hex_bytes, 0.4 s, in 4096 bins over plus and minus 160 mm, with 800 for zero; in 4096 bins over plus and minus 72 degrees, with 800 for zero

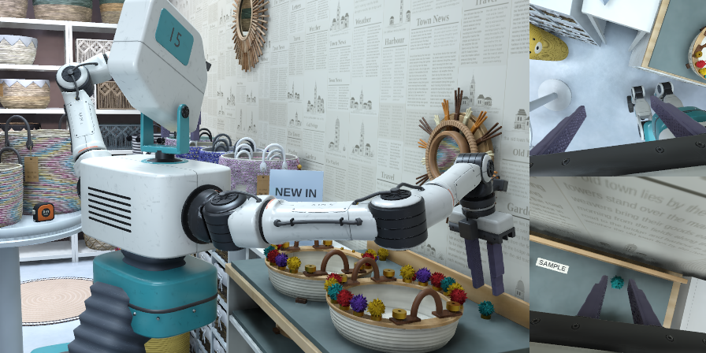R 476 387 1165, 23 97 12, 47 0 -88, 40. L -238 118 1625, 0 100 0, 70 0 -71, 128. Base. Camera 1274, 0 14 99, 100 -2 0

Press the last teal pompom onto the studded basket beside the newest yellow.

79780E966800800800AFD800800800800800800000800800800
